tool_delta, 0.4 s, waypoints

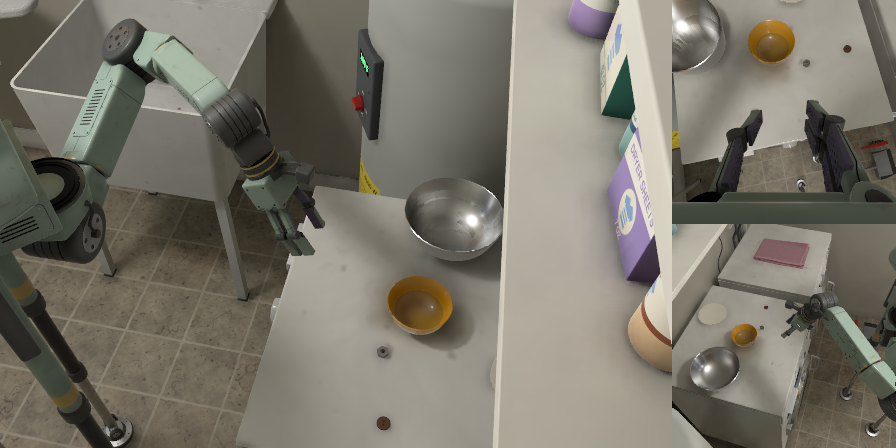R -40 850 705, 46 87 -20, -39 -1 -92, 55. Camera 1033, 1 76 65, 100 -1 0

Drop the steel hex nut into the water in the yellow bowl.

R561544604500484480480
